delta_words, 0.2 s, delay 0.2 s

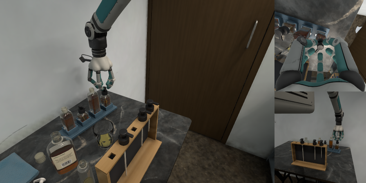R -167 367 654, -1 100 0, 97 1 25, 36, tips 0 -26 146, 24 -8 147, 15 21 147, -16 21 146, -24 -8 146. Base. Camera 518, 0 53 85, 100 0 0

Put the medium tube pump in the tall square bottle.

R right 8 up 83 near 9 ccw 8 close 3t500501500i499500500m499499500r501500500l500500500
